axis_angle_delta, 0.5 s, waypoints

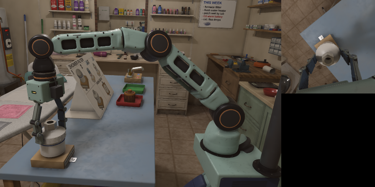R 644 78 967, 0 0 -100, -42 -91 0, 88. Base. Camera 387 727 1329, -5 -95 -32, -100 4 3

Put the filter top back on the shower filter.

position: 0.0 -0.1 -0.2; rotation: -0.01 0.00 -1.00 60.8; gripper: 7.8
base: 0.0 0.0 0.0
